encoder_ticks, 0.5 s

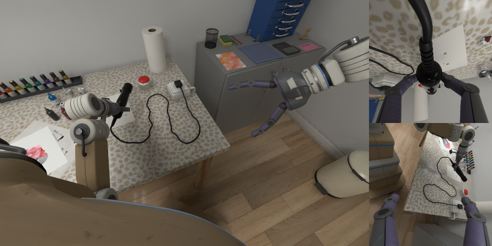R joints 99 21 -93 78 -55 39 98, 423 -17 267, -20 68 -70, 51 69 52, 126, tips 0 -74 146, 0 74 147. L joints 1 -7 30 127 8 -83 -111, 388 460 100, 59 27 -76, -35 93 5, 34, tips 0 24 145, 0 -26 146. Torso joints 486. Camera 90 29 596, 55 23 -81, 39 -92 0
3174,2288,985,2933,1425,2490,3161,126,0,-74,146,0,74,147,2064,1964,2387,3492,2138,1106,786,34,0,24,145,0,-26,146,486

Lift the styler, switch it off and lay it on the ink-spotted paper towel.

3174,2289,985,2935,1425,2489,3162,126,0,-75,146,0,75,147,2144,1958,2526,3309,2118,1228,798,19,0,-18,119,0,32,103,486
